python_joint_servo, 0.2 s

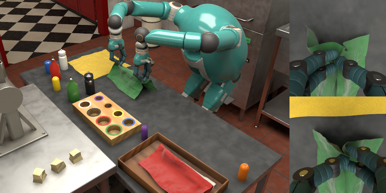R joints 125 46 -78 71 -79 94 50, 600 -84 89, 0 0 -100, -100 -6 0, 0, tips 0 8 139, 12 17 146, -12 14 145. L joints 129 55 -87 82 -73 89 57, 579 120 88, 0 -1 -100, 100 5 0, 0, tips 0 5 146, 12 -8 147, -12 -7 148. Torso joints 363. Base. Camera 1320 1210 902, -47 -67 -57, -82 57 0
right.servo_j([2.182, 0.800, -1.369, 1.246, -1.375, 1.649, 0.871])
right.gripper.move(0.000)
right.move_thumb(0.000, 0.008, 0.139)
right.move_index(0.012, 0.017, 0.146)
right.move_middle(-0.012, 0.014, 0.145)
left.servo_j([2.255, 0.954, -1.520, 1.428, -1.273, 1.546, 1.002])
left.gripper.move(0.000)
left.move_thumb(0.000, 0.005, 0.146)
left.move_index(0.012, -0.008, 0.147)
left.move_middle(-0.012, -0.007, 0.148)
torso.move(0.363)
base.move(0.000, 0.000, 0.000)

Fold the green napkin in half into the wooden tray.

right.servo_j([2.182, 0.806, -1.368, 1.259, -1.374, 1.649, 0.878])
right.move_thumb(0.000, 0.015, 0.134)
right.move_index(0.012, 0.003, 0.140)
right.move_middle(-0.012, 0.003, 0.140)
left.move_thumb(0.000, -0.004, 0.141)
left.move_index(0.012, -0.001, 0.144)
left.move_middle(-0.012, 0.000, 0.144)
